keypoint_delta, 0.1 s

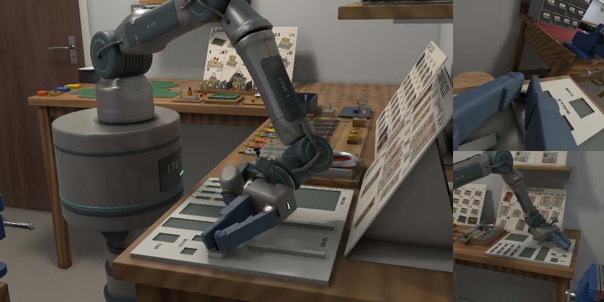R -34 384 786, -71 34 -62, -66 -1 75, 9. Base. Camera 423, -1 29 96, 100 3 0

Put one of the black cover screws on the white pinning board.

R500500500496499504502499497 B500500500
